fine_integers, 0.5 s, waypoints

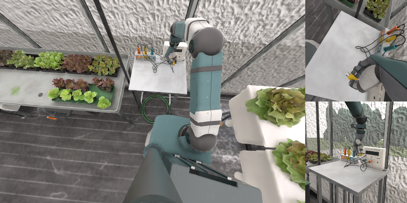R 592 172 141, -14 -60 -79, 14 78 -61, 12, tips 15 34 124, 24 62 125, 6 61 124. Camera -6 187 773, 35 9 -93, 25 -97 0
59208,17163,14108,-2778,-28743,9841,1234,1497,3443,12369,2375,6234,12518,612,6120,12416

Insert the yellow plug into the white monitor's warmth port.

61058,15392,14485,-14083,-24343,6942,0,1787,5230,11746,2251,5429,12280,622,5397,12162
